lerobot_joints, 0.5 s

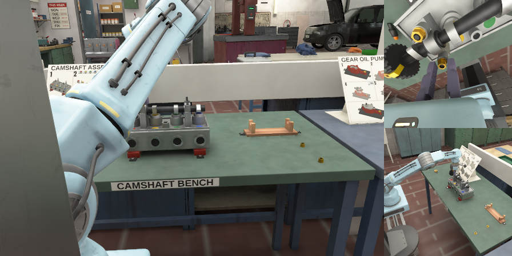R joints 36 55 61 76 -75 90 -162, 660 -59 179, 0 -1 -100, -31 -95 1, 20. Torso joints 502. Base. Camera -208 -170 395, 94 -4 -34, -5 -100 -2
{"j1.pos": 35.6, "j2.pos": 55.5, "j3.pos": 61.4, "j4.pos": 76.5, "j5.pos": -75.4, "j6.pos": 90.1, "j7.pos": -162.0, "grip.pos": 27, "t1.pos": 501.6, "forward.pos": 0.0, "left.pos": 0.0, "turn_left.pos": 0.0}

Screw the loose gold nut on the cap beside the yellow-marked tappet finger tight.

{"j1.pos": 33.8, "j2.pos": 53.8, "j3.pos": 57.4, "j4.pos": 76.6, "j5.pos": -71.1, "j6.pos": 87.5, "j7.pos": -148.8, "grip.pos": 9, "t1.pos": 503.5, "forward.pos": 0.0, "left.pos": 0.1, "turn_left.pos": 0.0}
